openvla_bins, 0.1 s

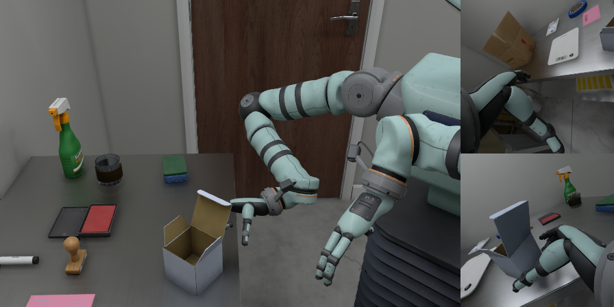R -15 169 918, -50 71 -49, -84 -27 46, 68, tips 14 -15 102, 13 92 103, 4 41 72. L 184 164 681, 1 86 52, 69 -38 61, 81, tips 12 31 89, 18 -110 90, 3 -110 91. Camera 687, -1 -86 -52

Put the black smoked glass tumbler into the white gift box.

128 128 128 128 128 128 190 127 128 128 128 128 128 128 128 128 128 128 128 128 128 128 255 128 128 128 128 128 128 128 128 128
